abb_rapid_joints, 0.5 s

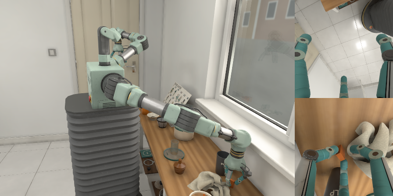R joints 74 51 -100 49 -105 78 10, 537 -530 42, 0 0 -100, -81 59 0, 31, tips 0 -22 147, 21 12 147, -21 12 146. L joints 119 12 66 102 -78 -124 10, 222 563 467, 0 0 -100, 0 -100 0, 142, tips 0 82 147, 71 -41 147, -71 -41 147. Torso joints 379. Base. Camera -133 -1144 740, 32 89 -32, 94 -34 2
T_ROB_R: MoveAbsJ [73.7,51.5,-99.7,48.5,-104.6,78.3,10.5], vmax, fine, tool0;
T_ROB_R: g_MoveTo 31.1;
T_ROB_R: Set_thumb [0.0,-22.5,146.6];
T_ROB_R: Set_index [20.7,11.6,146.6];
T_ROB_R: Set_middle [-21.1,12.4,146.3];
T_ROB_L: MoveAbsJ [118.6,12.4,65.6,101.7,-77.9,-124.1,10.3], vmax, fine, tool0;
T_ROB_L: g_MoveTo 142.1;
T_ROB_L: Set_thumb [0.0,82.0,146.6];
T_ROB_L: Set_index [71.1,-41.0,146.5];
T_ROB_L: Set_middle [-71.1,-41.0,146.5];
Set_torso [379.1];
Set_base [0.0,0.0,0.0];

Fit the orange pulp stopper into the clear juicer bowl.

T_ROB_R: MoveAbsJ [73.5,51.3,-99.6,48.1,-104.5,78.0,10.4], vmax, fine, tool0;
T_ROB_R: g_MoveTo 22.9;
T_ROB_R: Set_thumb [0.0,-19.7,146.9];
T_ROB_R: Set_index [13.4,8.0,146.6];
T_ROB_R: Set_middle [-20.3,11.6,146.4];
Set_base [0.0,0.1,0.0];
